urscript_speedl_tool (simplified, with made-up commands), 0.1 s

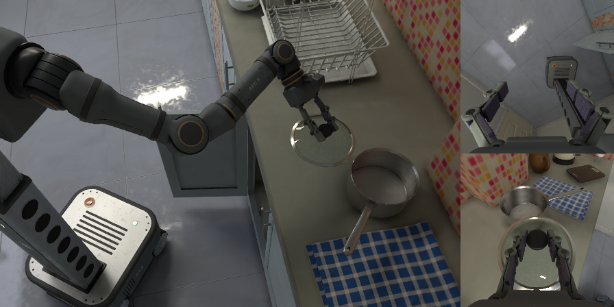R 220 918 666, 53 58 -62, -76 0 -66, 38. L -745 773 1159, 0 100 0, 90 0 -43, 106. Camera 1477, -3 84 55, 100 3 0

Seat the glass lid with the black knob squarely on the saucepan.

right: speedl(in_tool([0.155, -0.070, 0.169, 0.35, -0.02, -0.27]), a=5)
right: rq_move(187)
left: speedl(in_tool([0.000, 0.000, 0.000, 0.00, 0.00, 0.00]), a=5)
left: rq_move(0)
